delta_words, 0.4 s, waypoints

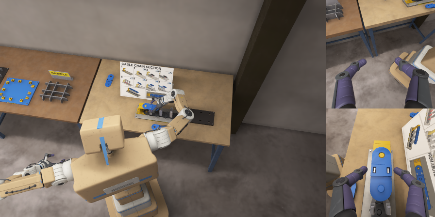R -116 1778 1031, -65 75 12, 17 -2 99, 63, tips 0 -40 146, 0 39 146. L -721 1705 601, 29 72 63, 91 0 -42, 68, tips 0 43 146, 0 -42 147. Base. Camera 1895, -1 87 50, 100 1 0

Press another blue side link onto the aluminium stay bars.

R right 3 up 8 open 6t500496500i500503500 L right 0 tipaway 0 open 1t500501500i500500500 B500500500
